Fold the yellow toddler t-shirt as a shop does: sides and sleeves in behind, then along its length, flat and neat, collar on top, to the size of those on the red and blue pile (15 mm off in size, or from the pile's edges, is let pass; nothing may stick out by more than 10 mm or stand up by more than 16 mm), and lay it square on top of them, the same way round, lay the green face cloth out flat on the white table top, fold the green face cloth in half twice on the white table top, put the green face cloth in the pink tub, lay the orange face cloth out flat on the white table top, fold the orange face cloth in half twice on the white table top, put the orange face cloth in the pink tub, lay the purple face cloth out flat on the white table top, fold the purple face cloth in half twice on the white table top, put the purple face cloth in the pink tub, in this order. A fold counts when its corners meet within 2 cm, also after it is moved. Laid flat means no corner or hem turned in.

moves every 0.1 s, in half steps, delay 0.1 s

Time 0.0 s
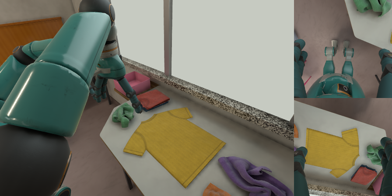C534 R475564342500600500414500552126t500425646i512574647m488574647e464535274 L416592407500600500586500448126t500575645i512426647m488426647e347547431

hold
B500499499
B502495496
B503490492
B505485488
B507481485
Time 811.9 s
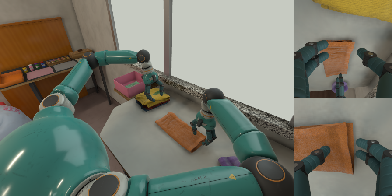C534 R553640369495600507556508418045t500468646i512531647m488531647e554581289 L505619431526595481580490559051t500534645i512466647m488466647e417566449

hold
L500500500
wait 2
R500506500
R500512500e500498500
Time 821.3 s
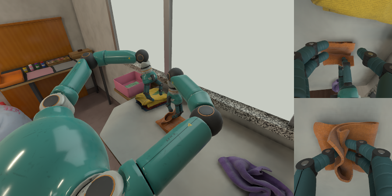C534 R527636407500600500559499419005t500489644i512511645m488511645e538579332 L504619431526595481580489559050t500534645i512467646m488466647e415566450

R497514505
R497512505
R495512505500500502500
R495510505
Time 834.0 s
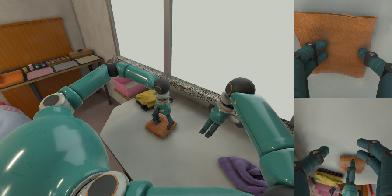C534 R557617362488595530435515425049t500466645i512533647m488533647e552573271 L510642396500600500570500428055t500536645i512464647m488464647e449573436

L472502486
L476500489500502500500
L481502492
L491500496m500500499
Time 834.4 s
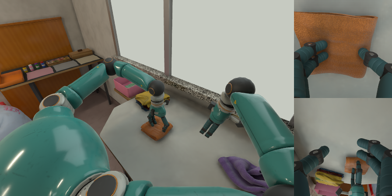C534 R557616362488595530435515425049t500466645i512533647m488533647e552572271 L504642392501600500568500427054t500536645i512465646m488465647e446572437

hold
Li500500501
Lm500499500
L498502500
L488502498
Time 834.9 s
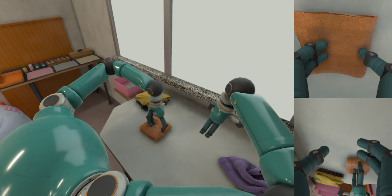C534 R557617362488595530435515425049t500466645i512533647m488533647e552572271 L503642392500600500568500427054t500536645i512465647m488465646e446572438

L476500497500502500500
L470500498
L467500500500502500500m500499501
L467502504
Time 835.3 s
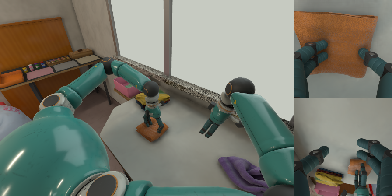C534 R557617362488595530436515425049t500466645i512533647m488533647e552572271 L498642391501600500567500426054t500536645i512465647m488465646e443571439

L468502508500502502500
L469500514
L469500520500502500500i500499500
L466502526500504500500
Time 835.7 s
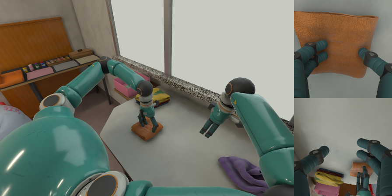C534 R557617362488595530435515425049t500466645i512533647m488533647e552572271 L491642393500600500566500425054t500536645i512465647m488465647e438571443

L465502532e457496520
L464500536500502500500e451494521
L464500538500504500500e449498520
L464502538e449500518
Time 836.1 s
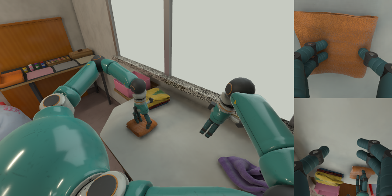C534 R557617362488595530435515425049t500466645i512533647m488533647e552572271 L483642400500600500565500424054t500536645i512465647m488465647e429570447

L467502540e450496515
L467502540e448498514
L467500540m500499500
L467500542
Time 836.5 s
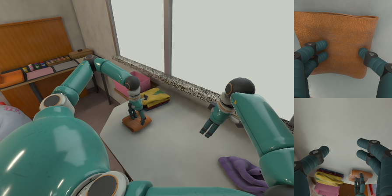C534 R557616362488595530435515425049t500466645i512533647m488533647e552573271 L476642409500600500564500423054t500536645i512465647m488465647e417570450

L467502542
L467502540
L467500540i500499499
L467500542
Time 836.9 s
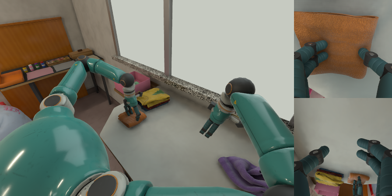C534 R557617362488595530435515425049t500466645i512533647m488533647e552573271 L468642418500600500564500423054t500536645i512465647m488465647e405571452

L467502540
L468502538i500499500
L470500539
L470500537
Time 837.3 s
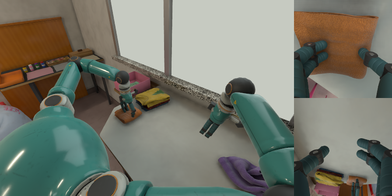C534 R557617362488595530435515425049t500466645i512533647m488533647e552573271 L461642426500600500564500423054t500536645i512465646m488465647e394571453

L470502537
L473502535i500500501
L475500534
L475500532m500499499
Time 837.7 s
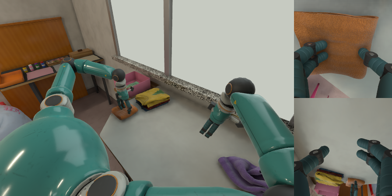C534 R557617362488595530435515425049t500466645i512533647m488533647e552573271 L455642434500600500564500423054t500536645i512465646m488465647e384571452

L476502530
L478502528
L481500525m500499500
L481500523
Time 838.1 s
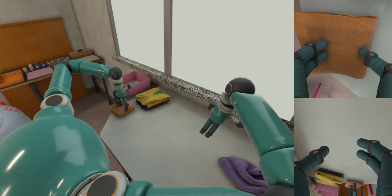C534 R557617362488595530435515425049t500466645i512533647m488533647e552573271 L449642440500600500564500423054t500536645i512465647m488465646e378571450

L484502519m500499501
L491502513t500500501
hold
hold
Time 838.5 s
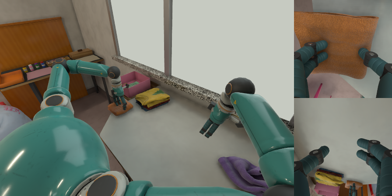C534 R557616362488595530435515425049t500466645i512533647m488533647e552572271 L447642444500600500564500423055t500537646i512465647m488465646e374571449

Li500499500
L500500500
L498500502t500500499
L497502505
L495502507
L495500507
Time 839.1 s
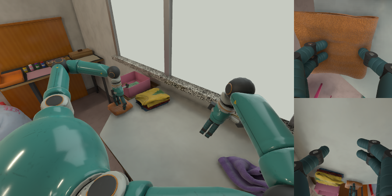C534 R557617362488595530436515425049t500466645i512533647m488533647e552572271 L446642444500600500564500423054t500536645i512465647m488465646e373571449

L495500507
L495500505i500498500
L497492504
L498482502t500501500m500498500
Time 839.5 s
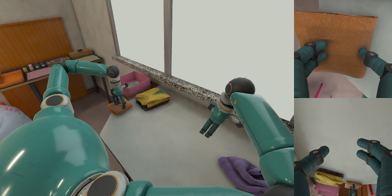C534 R557617362488595530436515425049t500466645i512533647m488533647e552572271 L445641446500600500564500423055t500537645i512464647m488464647e372571448

L498480502m500499500
L497482505498500498500t500503500i500498500m500497500
L494488511493500495500m500498500
L486494520487500491500t500504500i500496500m500496500
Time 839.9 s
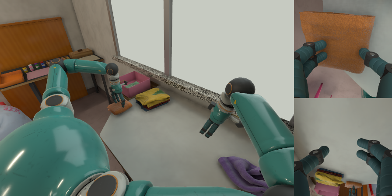C534 R557617362488595530436515425049t500466645i512533647m488533647e552573271 L445637446501600499564498423058t500538645i512463647m488463647e371571447

L480498527486500489500
L475498532486500487500t500504500i500496500m500496500
L478500528484500487500
L483502523482500486500t500503500i500498500
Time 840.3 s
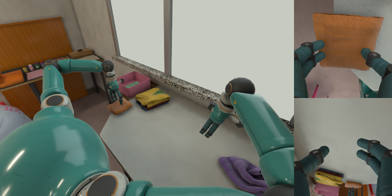C534 R557617362488595530436515425049t500466645i512533647m488533647e552573271 L440637452510599489563485424066t500542645i512459647m488459647e363570444

L484508519482500486500
L486514518480500486500i500498500m500498500
L489518516481500484500
L489520514481500484500
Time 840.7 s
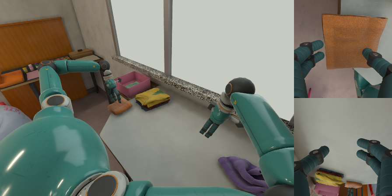C534 R557617362488595530435515425049t500466645i512533647m488533647e552573271 L437639456521595475561467427069t500544645i512457647m488457647e359570441

L494518511483500484500
L496518507483500484500t500499500i500501500m500501500
L497518504484500487500
L498518502486500489500i500501500m500501500
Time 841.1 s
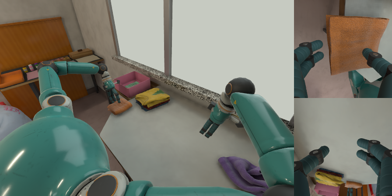C534 R557617362488595530435515425049t500466645i512533647m488533647e552573271 L436643458532587462556451433070t500544645i512457647m488457647e358571441

L500516498486500489500t500496500i500503500m500503500
L502516498486500489500t500498500
L502516498487500491500t500496500i500503500m500503500
L503514496489500492500t500499500
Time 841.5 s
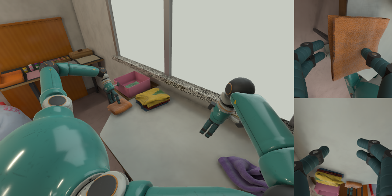C534 R557617362488595530435515425049t500466645i512533647m488533647e552572271 L436646457538580454551440439065t500541645i512459647m488459647e359572442

L503512496491500492500
L503508496493500493500
hold
L500502500498500500500
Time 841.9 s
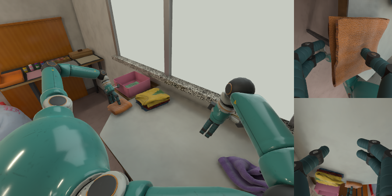C534 R557617362488595530436515425049t500466645i512533647m488533647e552572271 L437648456543575449547433442063t500540645i512460647m488460647e360573443

hold
hold
L501498496498500500500t500497500i500503500m500503500
L503496495
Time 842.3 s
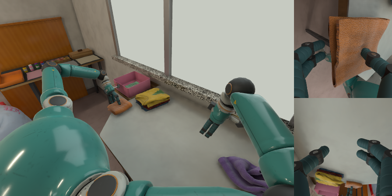C534 R557617362488595530436515425049t500466645i512533647m488533647e552572271 L437648456543574448547433443063t500540645i512460647m488460647e361573443

L503496495498500498500i500503500m500503500
L503496496498500498500t500495500i500505500m500505500
L503496496t500495500i500505500m500505500
L503496495498500500500t500495500i500505500m500505500
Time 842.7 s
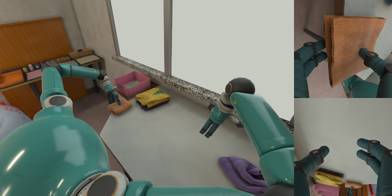C534 R557617362488595530436515425049t500466645i512533647m488533647e552572271 L438647455544573447547432444054t500536645i512465647m488465647e361573443

L503494495500500500500t500495500i500505500m500505500
L503492496502500500500t500495500i500505500m500505500
L505492497505500505500t500495500i500505500m500505500
L503492496509500508500t500495500i500505500m500505500
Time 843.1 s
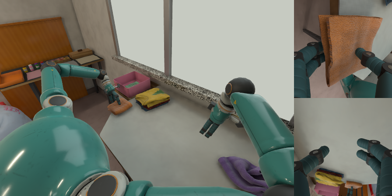C534 R557617362488595530436515425049t500466645i512533647m488533647e552572271 L438646454543574448547432443043t500530645i512470647m488470647e360573443

L503492495511500508500t500495500i500505500m500505500
L503490495511500508500t500495500i500509500m500509500
L505490495512500511500t500495500i500505500m500505500
L503490496514500511500t500495500i500505500m500505500
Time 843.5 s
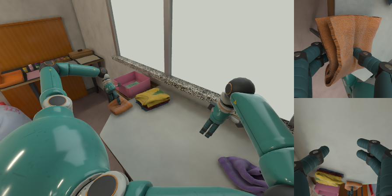C534 R557617362488595530436515425049t500466645i512533647m488533647e552572271 L439644454538580454551440438030t500524645i512477647m488477647e359572442

L503490496513500509500t500495500i500505500m500506500
L502492498511500508500t500495500i500505500
Lt500495500i500506500m500506500
L500500498502500502500t500497499i500503499m500503499
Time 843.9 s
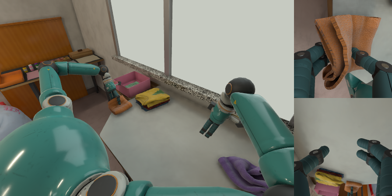C534 R557617362488595530435515425049t500466645i512533647m488533647e552572271 L440643453532586461555450434019t500519646i512482647m488483647e358571441

Lt500493498i500506498m500506498
L500500500t500488496i500509497m500509497
Lt500488496i500509497m500509497
hold
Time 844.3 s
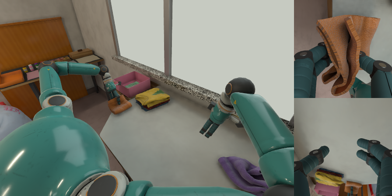C534 R557617362488595530436515425049t500466645i512533647m488533647e552572271 L440643453532587461555450434008t500513644i512488645m488488646e358571441

Li500507498m500508498
hold
Lt500491497
Lt500491496
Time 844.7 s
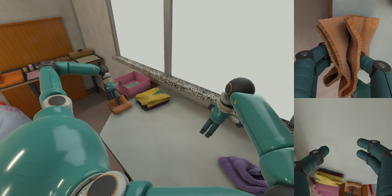C534 R557617362488595530436515425049t500466645i512533647m488533647e552572271 L440643453532587461555450434007t500513644i512488646m488489646e358571441

L500498500t500490496i500507498
Lm500508497
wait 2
Li500508497
hold
L500496500502500500500
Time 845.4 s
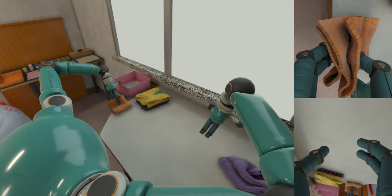C534 R557617362488595530435515425049t500466645i512533647m488533647e552572271 L440642453532587461555450434007t500513645i512489646m488489646e358571441

L502488498505500503500
L505478497509500508500
L505474493511500508500
L506472491511500508500
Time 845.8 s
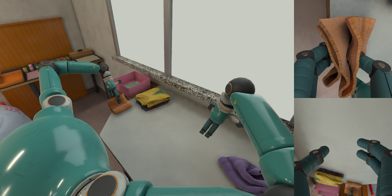C534 R557617362488595530435515425049t500466645i512533647m488533647e552572271 L440639453529589466557455431007t500513644i512489646m488489646e358571441

L506472491512500511500
L508472489512500511500
L511474488512500511500
L510476490512500511500
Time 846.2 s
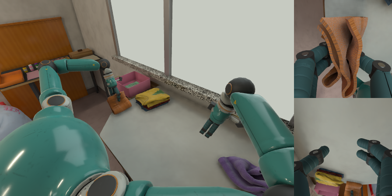C534 R557617362488595530435515425049t500466645i512533647m488533647e552572271 L442633451522594474560466428007t500512644i512489646m488488646e359570441

L508480489512500511500
L508482489511500508500
L508486489509500508500
L505492493507500505500
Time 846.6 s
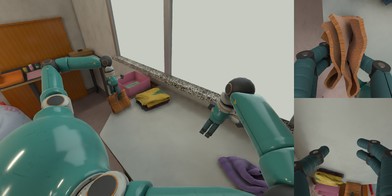C534 R557617362488595530436515425049t500466645i512533647m488533647e552572271 L443629449515597482562476425006t500512644i512489646m488488646e362570443

hold
hold
hold
hold
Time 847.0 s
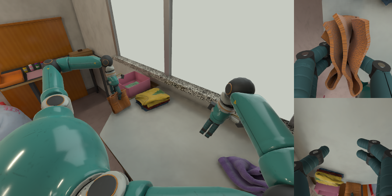C534 R557617362488595530436515425049t500466645i512533647m488533647e552572271 L444628448513598484562479425006t500512644i512489646m488488646e363570444

hold
hold
hold
hold
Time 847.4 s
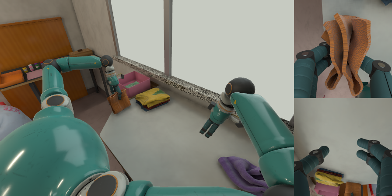C534 R557617362488595530436515425049t500466645i512533647m488533647e552572271 L444629448514598484562479425006t500512644i512489646m488488646e363570444

hold
L503490496502500502500
L505480495505500505500
L507474493507500505500
L510472492507500505500
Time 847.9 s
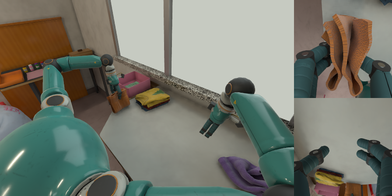C534 R557617362488595530435515425049t500466645i512533647m488533647e552572271 L444626447512598486563481424006t500512644i512489646m488488646e364570444

L510468490509500508500
L512466490509500508500
L514464489509500506500
L514464489507500505500
